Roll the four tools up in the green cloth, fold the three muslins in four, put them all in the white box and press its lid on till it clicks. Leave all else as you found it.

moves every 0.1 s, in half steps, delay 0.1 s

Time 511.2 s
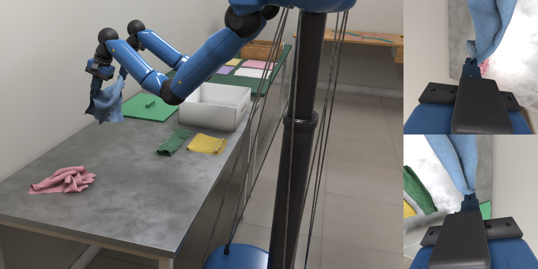C523 R420632709470595509409468527002e507615695 L403632652470595509591531472002e482614614

R502462500e500460500 L502462500e502462500
R502462500e500460500 L500462500e502460500
R500460500e500460500 L500460500e500460500
R500464500e500462500 L500464500e502462500
R500474500e504464499 L500474500e504466497
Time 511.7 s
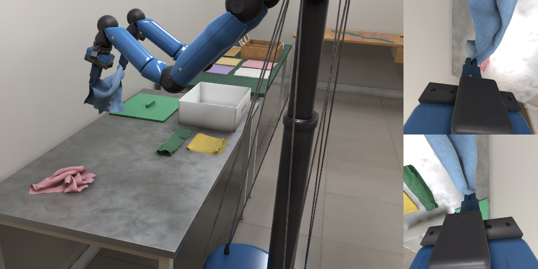C523 R420621709470595509409468527002e507604695 L403621651470595509591531472002e482603614

R502484500e504478499 L502484500e504478497
L502492500
R500498500
hold
hold
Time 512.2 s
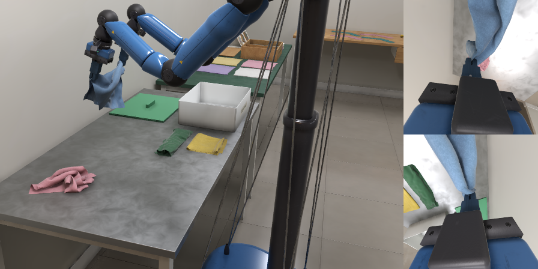C523 R420617709470595509409468527002e508599695 L403617651470595509591531472002e483598613

hold
hold
hold
L500498500
hold
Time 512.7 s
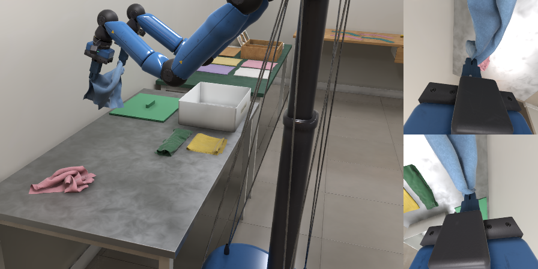C523 R420617709470595509409468527002e508599695 L403617651470595509591531472002e483598613

R500498500
hold
hold
hold
B498502500
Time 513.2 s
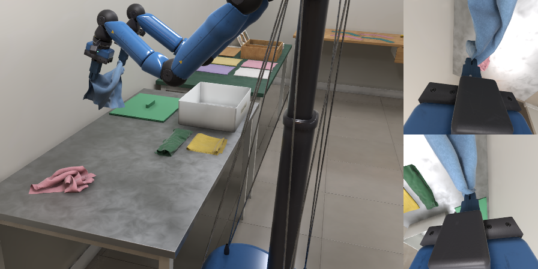C523 R420617709470595509409468527002e508599695 L403617651470595509591531472002e483598613

B493509500
B486519499
B480527499
B476531499
B475532499
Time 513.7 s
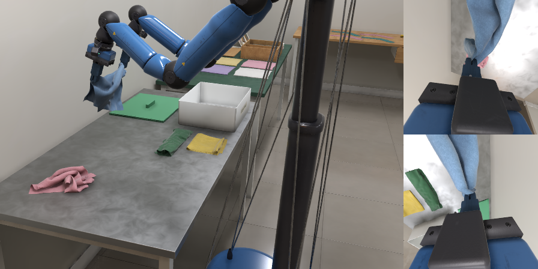C523 R423617700470595509409469527002e511599687 L406617642470595508591531472002e486598605

B478528499
B485520499
B493509499
hold
hold
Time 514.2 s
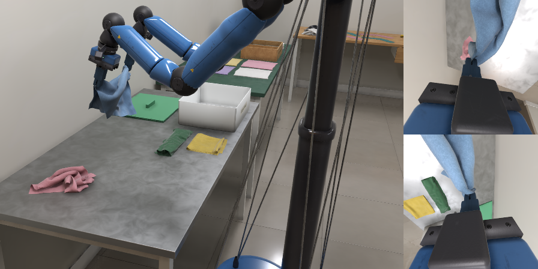C523 R430616684470595510409468527002e517599672 L412616627470595509591531472002e492598590

hold
hold
hold
hold
hold
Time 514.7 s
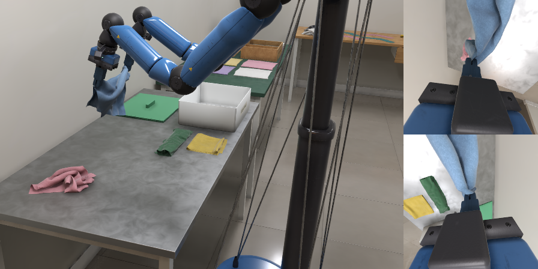C523 R429617686470595510409468528002e517599672 L412617629470595509591531472002e491598591

hold
hold
hold
hold
R518500485498500502500 L517502483500500502500
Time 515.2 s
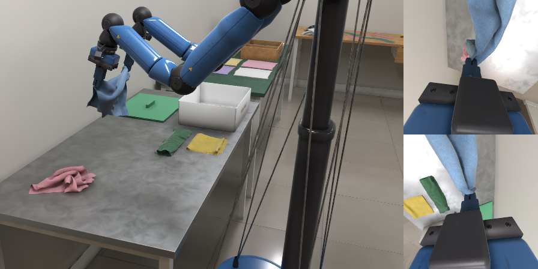C523 R429617687470595509409469528002e517599672 L411617630470595509591531472002e492598590

R532504472497500505500 L534506470503500504500
R543510465497498505500 L545510464503500506500
R550514461497498505500 L551512463501500506500
R556520458495500505500 L554518461501500504500
R560522456493500505500 L558522456501500504500
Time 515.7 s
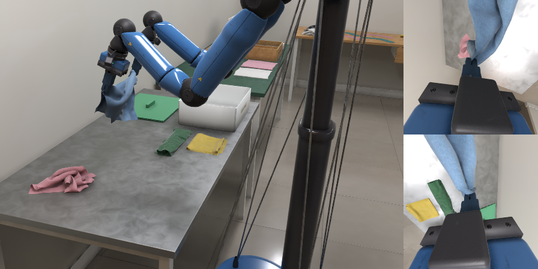C523 R439620678466594506410465528002e526605670 L422620621466594510589535472002e500606585

R561522454493498507500 L561524454501500504500
R563524453495498507500 L565524451501498504500
R565528451495498505500 L567526451503498506500
R565528453494498503500 L565528453
R564528457494498503500 L562530457501500504500
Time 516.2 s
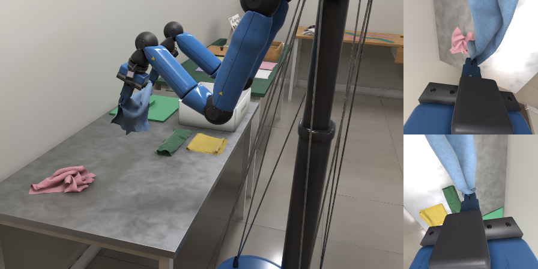C523 R457627665460592501412462529002e545615665 L440627608462592512588540474002e520616574

R559532462495500505500 L559530462
R551532467 L553532467500500502500
R548532472 L546532472
R543532479 L541532477
R538534482498498498500 L538534482
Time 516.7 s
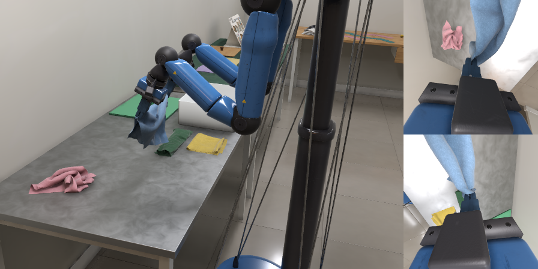C523 R472635656458591498413460530002e565620664 L455635599460591512587542474002e541620564

R536538484497498496500 L538536486500500498500
R538540486499500494500 L539540488497500494500
R537542488501500494500 L537542488497500494500
R535546488501500492500 L534544486499500492500
R531546489501500492500 L528544487499500492500
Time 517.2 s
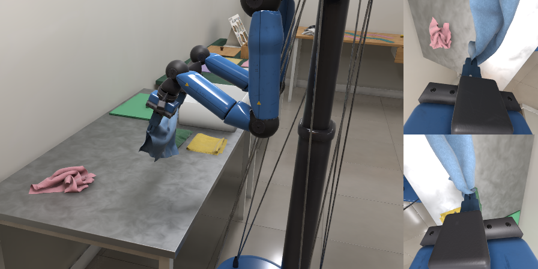C523 R482646652462593498411464529002e577620665 L465646595463592511588538473002e554620558

R525544490501500492500 L525544490497500492500
R517540491501500492500 L519542493497500492500
R511538494501500492500 L511540494499500492500
R502536498 L501538496499498492500
R492532501499500496500 L493536497499498492500
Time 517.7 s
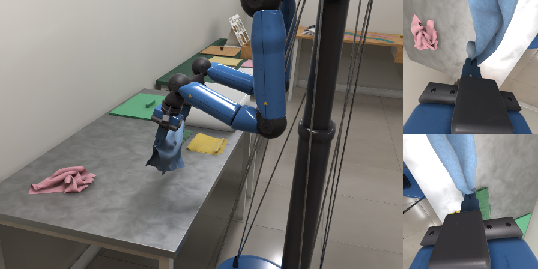C523 R488658650469595498409471529002e582620666 L470658592471595509591531473002e559619555

R482528503499500496500 L484534499499496492500
R473528506499500496500 L472534503499494492500
R463526510 L466532503499492492500
R457526511500500498500 L462532504501490492500
R457526511502500498500 L460530504501488492500
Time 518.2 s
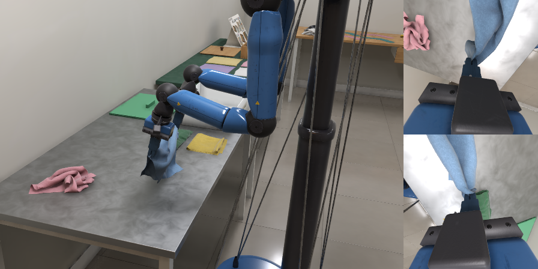C523 R480667651472596498408474529002e576620665 L464668593478597507595523478002e552620559

R457524511502500498500 L460528504499488494500
R457524509 L462528502499488494500
R459526509 L466528502501486494500
R459528509 L467528499501482494500
R457530509499500504500 L467530497501478492500
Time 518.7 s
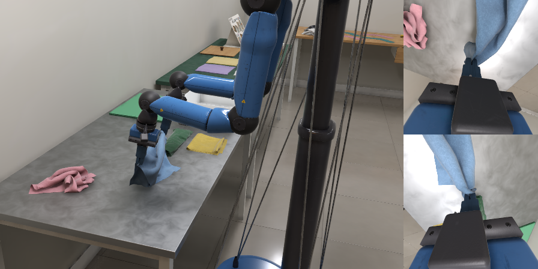C523 R468674654474597498407476529002e564620664 L453677593484599505598516490002e539620564

R455532507499500506500 L467530495503474491500
R453534508499500508500 L467528495503472493500
R455530507499500508500 L469526497501474494500
R461526506499500508500 L473524496501476494500
R472520503501500506500 L481516497499480496500
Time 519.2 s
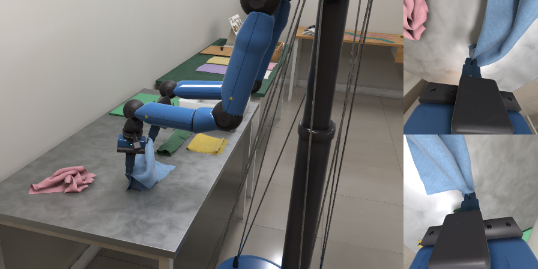C523 R456683656469595498409471529002e554618664 L444685592490599503599509514002e527619567

R482512501501500504500 L488510498500488498500
R492504501 L496504499500494500500
hold
hold
hold
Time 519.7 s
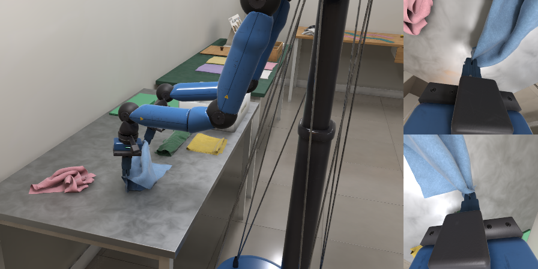C523 R452686657466594498410468529002e550617663 L442687592491600502597508523002e523618568

hold
hold
R500500498
hold
hold
hold
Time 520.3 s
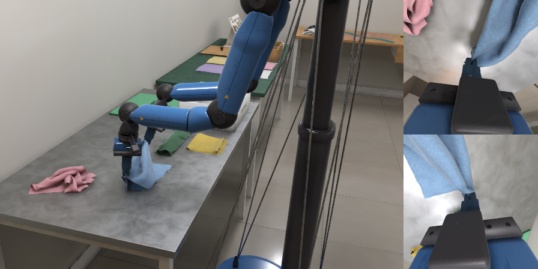C523 R452686656466594498410468529002e550617663 L442687592492600502597508523002e523618568

R498500498500500502500 L500500498500498500500
R488506502501500504500 L503502495500492498500
R479512506499500506500 L507504493501484496500
R469518507499500506500 L509506490501478496500
R463522508499500508500 L510506488499474494500
R461522508500502510500 L514508486499470494500
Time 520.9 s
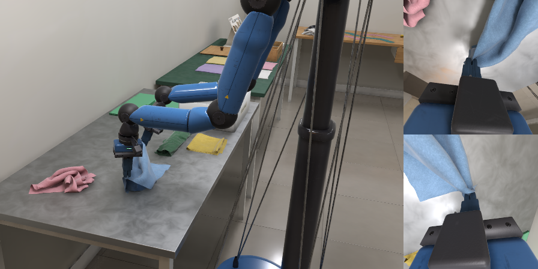C523 R448689657463593497411465529002e547616663 L443688590494600502594505533002e523618568

R461522508500502510500 L514508486499468494500
R463522508502500510500 L514506488499468494500
R465518508501500508500 L512506488501470494500
R473514506499500506500 L510506488501474496500
R481512505499500506510 L509504490500476498500
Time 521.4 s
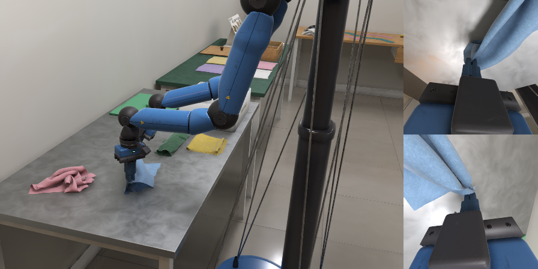C523 R437695659455589498414458530002e537612664 L446690587499600500581500559002e523618567

R488508504501500504507 L509504494500480498500
R494502503500500502516 L507502495500486500500
R498502502500500500500 L505500495500488500500
R498502500500500500516 L504500497500490500500
L502502498500490500500
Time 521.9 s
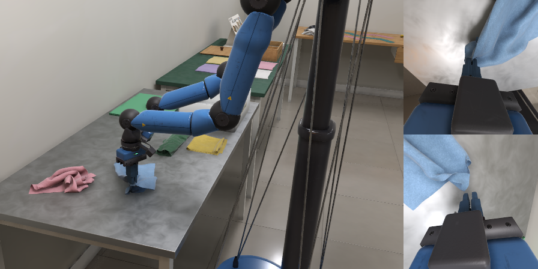C523 R434697660453588497416455530008e533610664 L448691585500600500569499572002e525618567

R500500500500500500529 L502502498500490500500
L502500498500490500500
R500498500500500500506 L504500499500490500500
R502488500500500498500 L506500499500486500500
R504474499501500496500 L506502499500484500500
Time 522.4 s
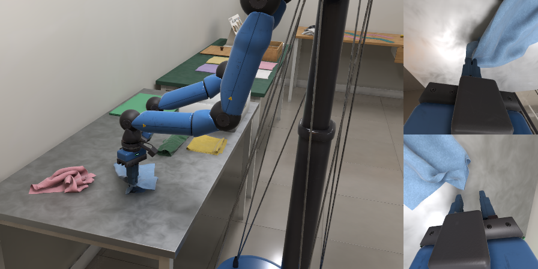C523 R433697660453588497416455530040e533610664 L449691584500600500562499579002e526618566

R512456496501500494500 L504502499500482500500
R519448493500500490500 L504502499500480500500
R527462490500500486500 L506500497500484500500
R538484484501500484495 L506500497500490500500
R555496475501500480500 L504500499500492500500
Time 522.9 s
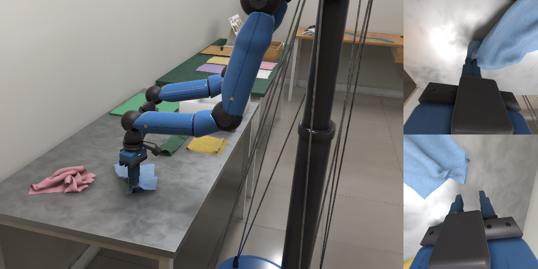C523 R437687659460591498412462530040e538612664 L450692584500600500548499588002e527619566

R569502466500500476492 L502500500500492500500
R575502463502500473500 L504500499500494500500
R577502461502500473500 L504498499500496500500
R569504466500500478500
R563512474501500480500
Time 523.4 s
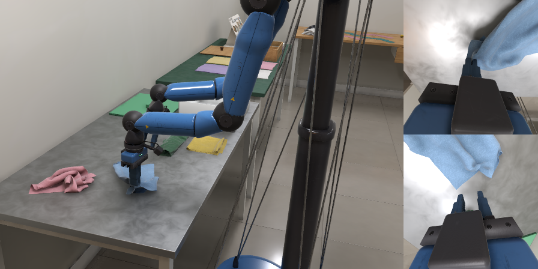C523 R456687650481598499406482529032e545615661 L451692584500600500542499591002e528619566

R557524475501500480500
R551536477499500482500
R540536483500500486500
R529528489500500490500
R515514493
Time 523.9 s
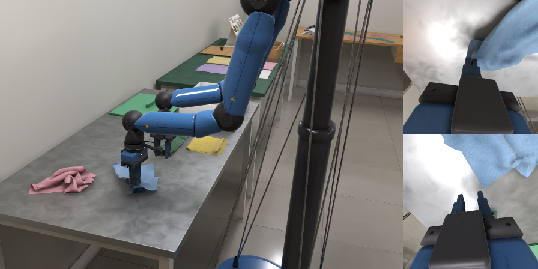C523 R471694644497600500404498529032e548616660 L451692584500600500542499591002e528619566

hold
L500500500
hold
R498500500500498500500
R488500500500492500500
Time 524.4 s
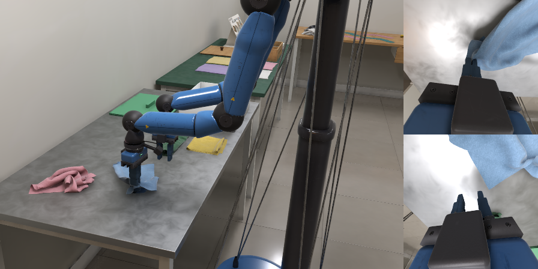C523 R472696643500600500404500529032e548616659 L451692584500600500542499591002e528619566

R478500502500484500500
R470500503500478500500
R466502502500474500500
R464504502500472500500
R464506502500472500500
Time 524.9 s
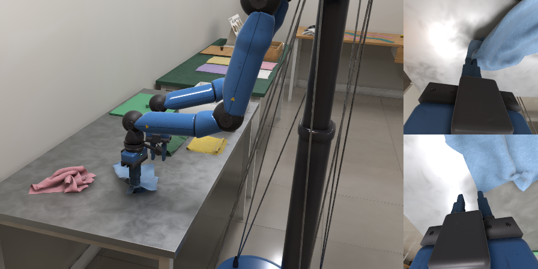C523 R465696643500600500401500510032e541613658 L451692584500600500542499591002e528619566

R466506502500474500500
R472508501500478500500
R478516502500484500500
R482524501500488500500
R488530498500492500500
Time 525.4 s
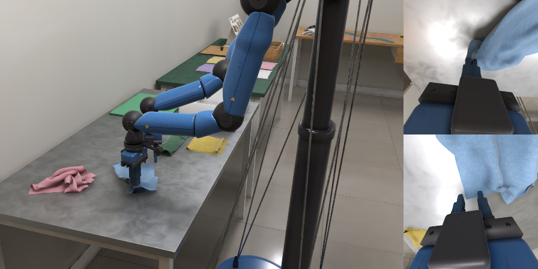C523 R457700644500600500401500490032e529607657 L451692584500600500542499591002e528619566

R492530499500494500500
R496518499
hold
R502500500500500502497
hold
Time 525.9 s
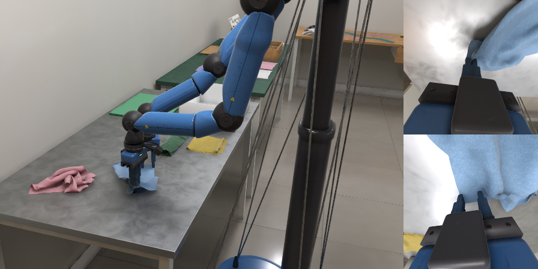C523 R455705644500600500401500486032e520600655 L451692584501600500542499591002e528619566

hold
R500498500500500500509
hold
hold
hold
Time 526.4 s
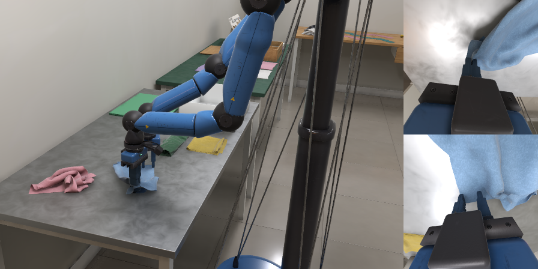C523 R456705644500600500401500486029e521601655 L451692584500600500542499591002e528619566

hold
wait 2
R500500500
R500502500
R500504500
R500502500
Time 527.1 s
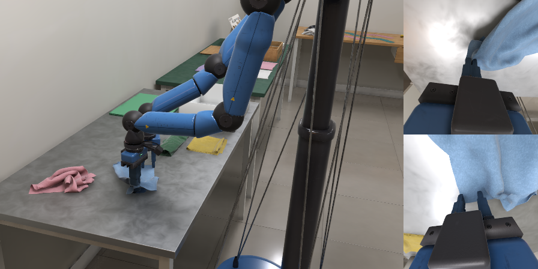C523 R455705644500600500401500486031e521601655 L451692584500600500542499591002e528619566

R500502500500500500490
R500502500500500500490
R502504500500500500490
R502504500500500500490
R502504500500500500490
